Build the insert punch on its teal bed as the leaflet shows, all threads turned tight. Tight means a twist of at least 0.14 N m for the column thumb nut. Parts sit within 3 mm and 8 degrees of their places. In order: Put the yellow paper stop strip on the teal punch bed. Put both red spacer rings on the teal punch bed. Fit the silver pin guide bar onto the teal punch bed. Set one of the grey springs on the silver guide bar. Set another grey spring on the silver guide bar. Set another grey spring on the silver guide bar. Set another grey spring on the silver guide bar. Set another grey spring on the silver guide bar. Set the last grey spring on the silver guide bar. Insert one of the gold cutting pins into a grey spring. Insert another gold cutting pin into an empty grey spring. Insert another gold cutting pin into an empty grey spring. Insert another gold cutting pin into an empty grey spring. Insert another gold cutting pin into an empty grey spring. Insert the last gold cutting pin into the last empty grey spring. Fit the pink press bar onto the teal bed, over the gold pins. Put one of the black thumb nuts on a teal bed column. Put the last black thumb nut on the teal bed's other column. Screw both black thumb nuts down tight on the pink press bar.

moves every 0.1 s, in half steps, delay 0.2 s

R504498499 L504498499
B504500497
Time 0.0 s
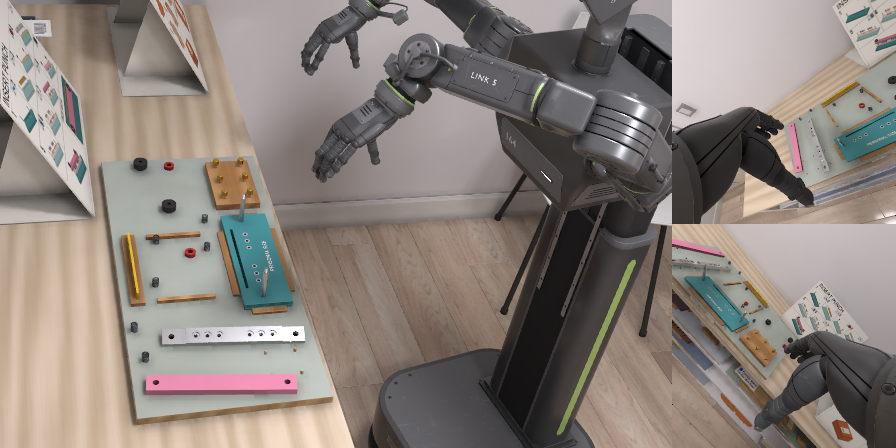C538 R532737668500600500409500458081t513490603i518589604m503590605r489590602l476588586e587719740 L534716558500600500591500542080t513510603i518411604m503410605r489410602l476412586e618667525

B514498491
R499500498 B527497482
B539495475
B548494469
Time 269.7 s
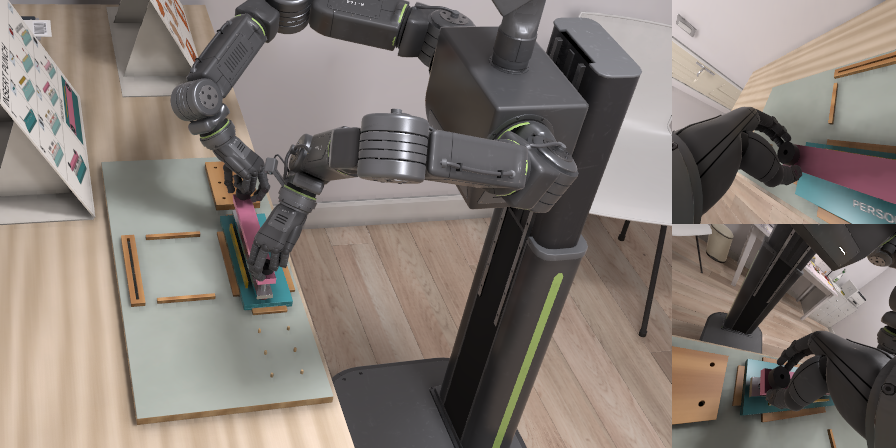C538 R495776613500600500596500472034t512516604i520563605m505562605r491533556l482533550e507710677 L508776563500600500550500586033t512484604i520438605m506438605r491466555l482467550e546687529

R502498499500484500500t500505500i500496500m500496500e497474473 L502496499500484500500t500495500i500505500m500506500e496490518
R502498499500480500500e499466465 L501496497500478500500e495488523
R502498499500478500500i500496500e498466463 L501496497500478500500i500505500m500506500e494488527
R503498501500482500500t500504500i500496500m500496500 L501498497500482500500t500496500i500505500m500504500
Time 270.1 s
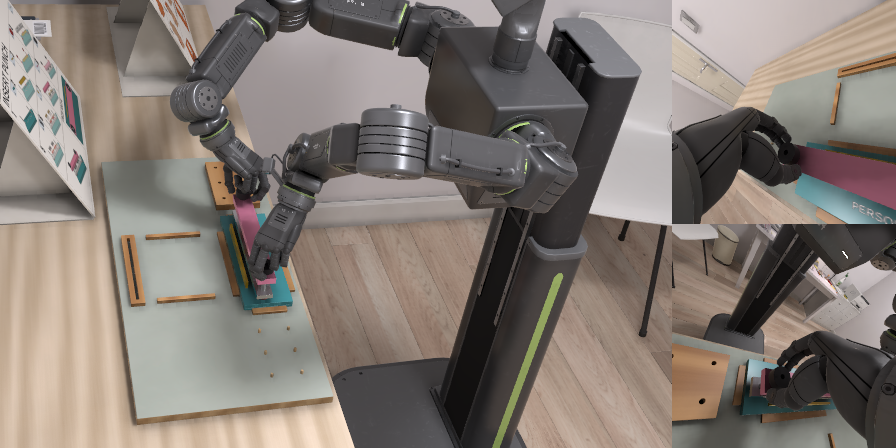C538 R495776613500600500597500477030t512518604i520561605m505561605r491533556l482533550e507708676 L508776563500600500546500589028t512482604i520441605m506441606r491466555l482467550e546686530

R503498501500486500500t500499500i500496500m500496500e500478475 L502498499500488500500t501494499i500502499m499503499e497488522
R504498499500498500500i500496500 L502498499500498500500t502484496i499506498m499507497r500500498l500500498
R504498499501512502500t501506499i500498500m500499500 L502498499500510500500t503480494i499508498m499509496l501500498
R502498499501548502500t502520495i499493498m500494498r500500498l500500499 L501498497500538500500t503477492i499509497m500510495r500500497
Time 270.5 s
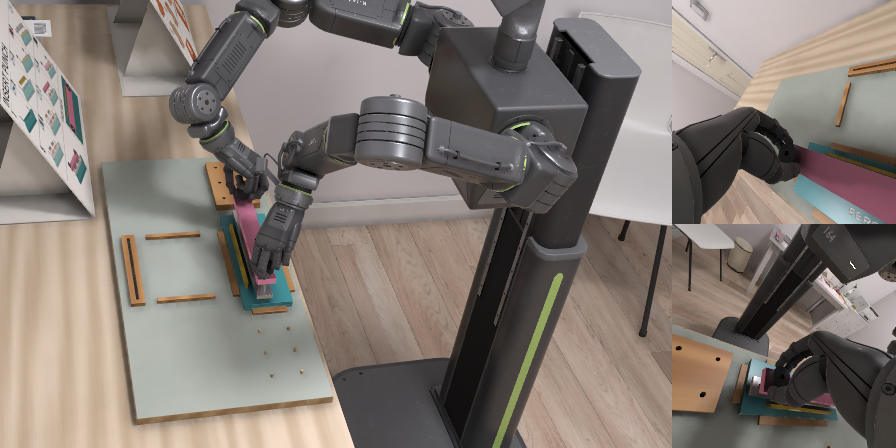C538 R495776613500600500599500486024t512520605i520556605m505556605r491533556l482533550e507703671 L508775563500600500538500593022t512480604i520445605m505445605r491466555l482467550e545684534

R502500499501582502500t503532488i498488496m499489495l500500498e511508570 L499498498500566500500t503475491i499511496m500510495l501499498e519484475
R502500499500608500500t503532486i498486495m499486494r500500497e517526600 L500498500500586500500t503472489i499512496m500511495r500500498
R501498497498620501500t504532486i498484494m499484493l501500498e524528610 L500498500500596500500t504469487i498513496m499512495r500500498l500500498e535494440
R501498497497626499500r500500498l501501498 L500498500500600500500r500500498l500500498e542520412
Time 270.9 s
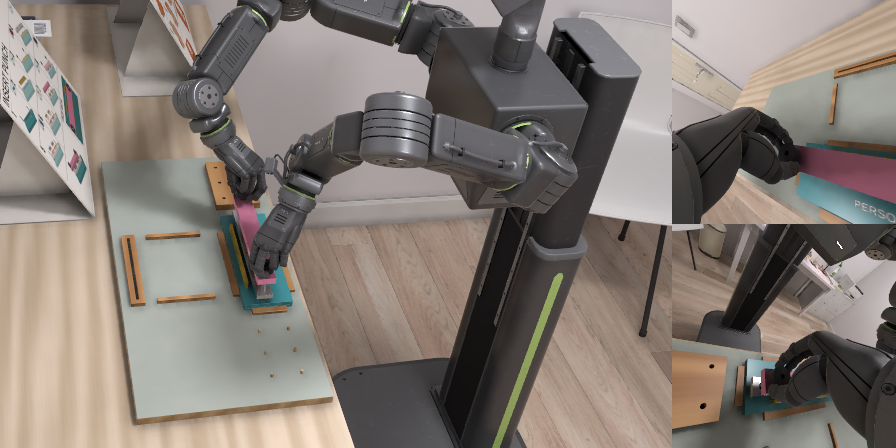C538 R495776613499600501592501461019t513523604i519555605m505555605r491533554l482533548e508702675 L508776563500600500556500583019t512478604i520446604m505447604r491466552l483467547e546682533

R501498497498628501500r500500498 L500498500501602502500i498513495r500500498e551546388
R499498498498628501500t503531486r500500498l500500498e534472571 L500498500501602502500t504471487r500500498l500500498e559562381
R499498496498624501500t502529488i498485495m500486494r500500498l500500498e529458549 L500498500501598502500t504473489i499513495m500511495r500499498e565568385
R499498496496606499500t502527489i498486496m501487495r500500498 L500498500499584503500t503474490i499512496r500499498l500499498e558560409
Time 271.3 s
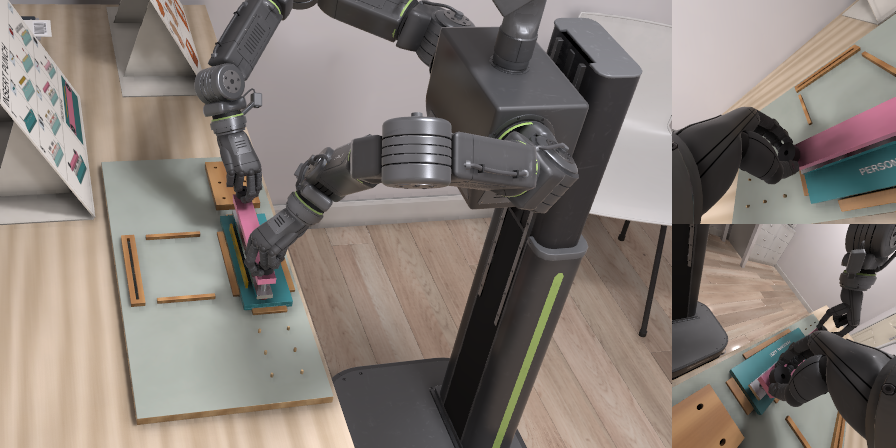C538 R495776613499600502547502412018t513524604i520554605m504555604r491533552l483534546e512704691 L508776563501600500591499543019t512477604i519445605m504447605r492466550l482466545e552683522

R499498496496584499500t501526490i498487496m501488495r500500498l500500498 L500498500501568502500e549548433
R497498499496568501500t501525490i498488496m500489496r500501498l500501498e509408457 L498498501501554502500t501475490m501510495r500499499e539536453
R498498501498560501500t501523491i498490496m499490496e508412449 L500498500501548502500m501509496r500499499l500499499e534530463
R504500501499566498500t501521493i499492497m499491497r500501499e503480491 L500498500501554502500t498476491e533528466
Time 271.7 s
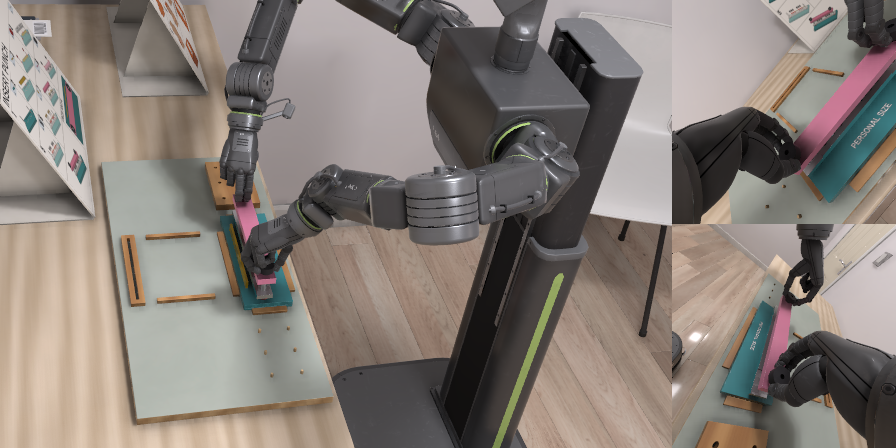C538 R495776613500600501492501400019t513523604i520554605m506555604r492533549l482534544e516695696 L508776563500600500600500499018t515477604i520445605m504447604r492465548l482466543e561692506

R503502501499584498500t502520494i499493498m500492497r500501499 L501500502500568500500r500499499e533526468
R496500501501604502500t505520494m500491497l500501500 L501498504500584500500t496474490e531520473
R492496503499620504500t509520494m499489496r500501499 L501498504500594500500e521514482
R491496503498628507500t510520494i498493498m499486495r500501499 L501498504501598502500t493475489i498513495e514524485
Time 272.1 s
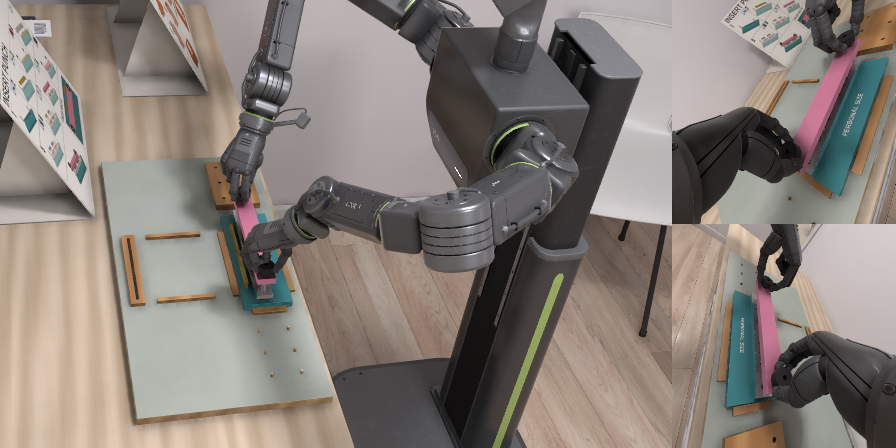C538 R496776613502600502456502410018t507524604i520552604m506557605r492535548l482535543e517689694 L508776563501600500595499469018t518477604i520445605m504448604r492464547l482465542e567697501

R491496505498632507500 L501498504501600502500t492477490e506540487
R493496504500614506500t512521493r500501499 L502498506503588503500
R494496506499578504500 L501496504503560503500t489476489i497516494m501512494
Rt514519494m499490496 Lt488475488i497516494
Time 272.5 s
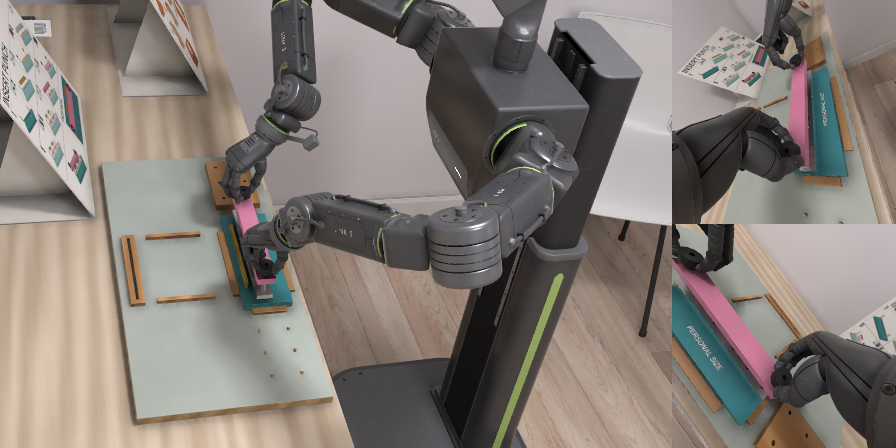C538 R495776612502600500410501456018t506524604i521552605m506557605r492536547l482535543e513699693 L508776563501600499567499426017t520475603i520444605m504447604r492464547l482465542e570700498

Rt514518494m499492496 L501496502t487474488m501511495
Rt515517495i498493497m499493497 Lt485474488
Rt514516496
Rm499494498
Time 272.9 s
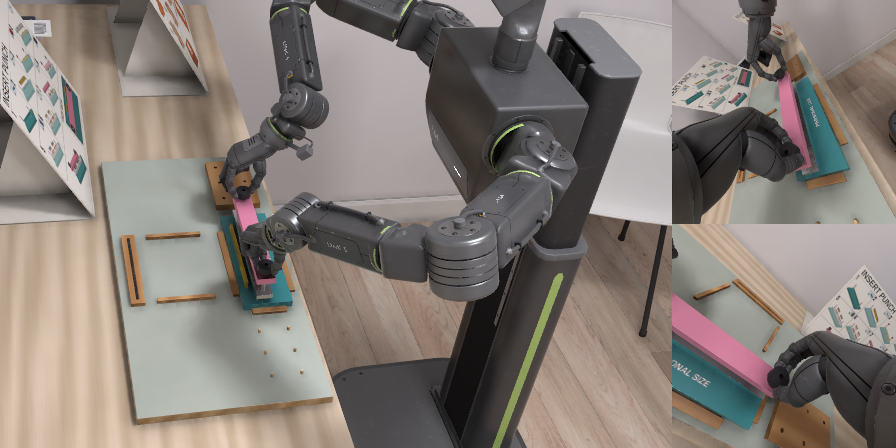C538 R495776613500600499402500480018t507524604i520554605m506554604r492536547l482535543e511701688 L507776563499600500552501415016t522475603i518445604m505447604r492464547l482465542e570705497

Rt508509498i499496499m500497499 Lt495485495i500509498m500506498
Rt500501500i500499500m500499500 Lt499498500i500501500m500501500
Rt500499500i500501500m500501500 Lt500501500i500499500m500499500
Rt500499500i500502500m500502500 Lt498501500i500498500m500498500
Rt501499500i500503500m500503500 Lt498501500i500498500m500497500
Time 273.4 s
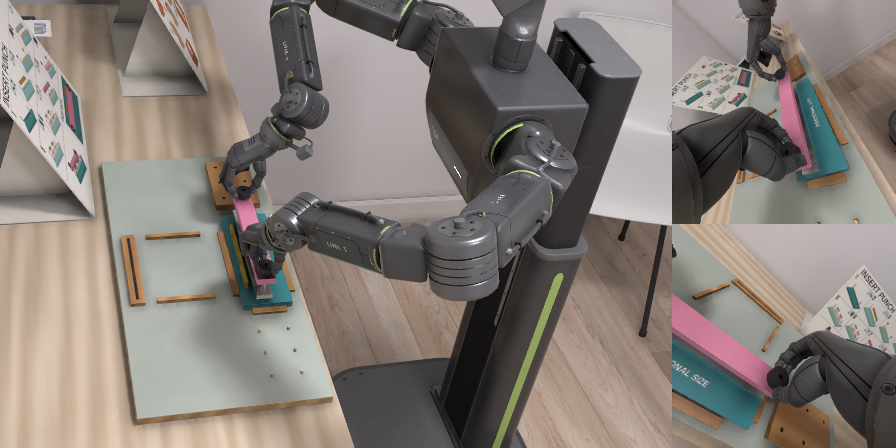C538 R495776613500600500402500480020t506522604i520554605m505554605r492536547l482535543e511701688 L507776563499600500552501415017t524476603i519445605m505447604r492464547l482465542e570705497

Rt501498500i500503500m500504500 Lt498502500i500497500m500497500
Rt504493499i500508500m500508500r500499501l500500501 Lt494509500i500491500m500490500r500500501l500501501
Rt506488500i500510501m500511501r500498505l500498504 Lt491513500i501489500m500488500r500502505l500502504
Rt506491500i500509500m500508500r500499504l500499503 Lt490512500i501492500r500501504l500501503
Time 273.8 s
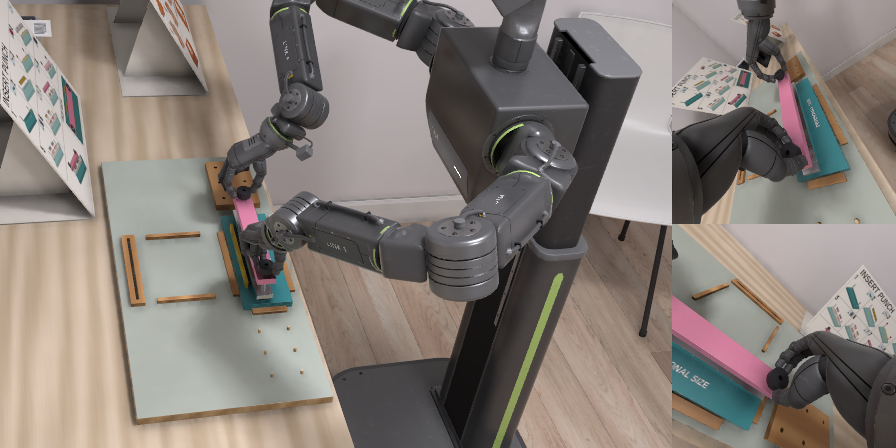C538 R495775613500600500402500480025t505520604i520557605m505557605r492536547l482535543e511701687 L507775563499600500551501414022t523478604i519442605m505444605r492464547l482465542e570705497

R503500501t504496500i500505500m500505500r500499506l501498504 Lt494506500i501497500l501501505
Rt502500500l500500502 Lt497501501r500502503
Rr500499504 Lr500502503l501501503
R503492501r500500502l500500501 L503492501l500501502
